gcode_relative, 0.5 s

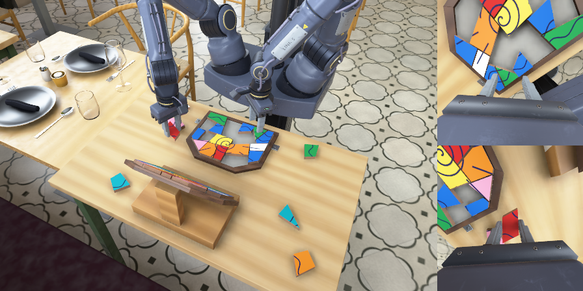R 460 -148 59, 0 0 -100, 95 -32 0, 35. L 292 79 60, 0 0 -100, -66 -75 0, 53. Base. Camera 1048 373 789, -60 -35 -72, -50 87 -1

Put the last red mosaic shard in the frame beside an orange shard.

T1 G91 G1 X-67.5 Y122.0 Z-0.7 A0.0 B-0.4 C-40.3 S25.7
T2 G91 G1 X-4.7 Y124.3 Z-1.9 A0.2 B0.2 C37.7 S53.4
